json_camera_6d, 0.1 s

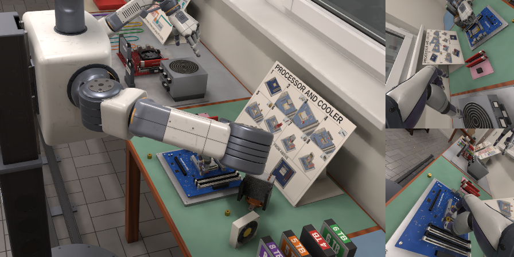R 32 118 1535, -9 83 56, -31 -55 77, 4, tips 16 34 125, 16 60 126, 6 45 64, -10 43 57, -22 41 52. L -18 -287 1784, 17 66 73, -68 -46 57, 65, tips 15 7 124, 15 -101 125, 6 -44 74, -10 -40 66, -21 -39 60. Camera 1008, 8 -82 -56
{"right": {"position": [0.032, 0.118, 1.535], "rotation": [-0.946, 0.103, -0.307, -0.311, -0.555, 0.772], "gripper": 0.004, "thumb": [0.016, 0.034, 0.125], "index": [0.016, 0.060, 0.126], "middle": [0.006, 0.045, 0.064], "ring": [-0.010, 0.043, 0.057], "little": [-0.022, 0.041, 0.052]}, "left": {"position": [-0.018, -0.287, 1.784], "rotation": [-0.711, 0.595, -0.374, -0.683, -0.458, 0.570], "gripper": 0.065, "thumb": [0.015, 0.007, 0.124], "index": [0.015, -0.101, 0.125], "middle": [0.006, -0.044, 0.074], "ring": [-0.010, -0.040, 0.066], "little": [-0.021, -0.039, 0.060]}}

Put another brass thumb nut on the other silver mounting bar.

{"right": {"position": [0.033, 0.118, 1.536], "rotation": [-0.945, 0.106, -0.310, -0.316, -0.551, 0.772], "gripper": 0.010, "thumb": [0.016, 0.029, 0.125], "index": [0.016, 0.065, 0.126], "middle": [0.006, 0.044, 0.065], "ring": [-0.010, 0.042, 0.057], "little": [-0.021, 0.041, 0.053]}, "left": {"position": [-0.018, -0.287, 1.785], "rotation": [-0.711, 0.595, -0.375, -0.683, -0.458, 0.569], "gripper": 0.064, "thumb": [0.015, 0.007, 0.124], "index": [0.015, -0.101, 0.125], "middle": [0.006, -0.044, 0.074], "ring": [-0.010, -0.040, 0.066], "little": [-0.021, -0.039, 0.060]}}
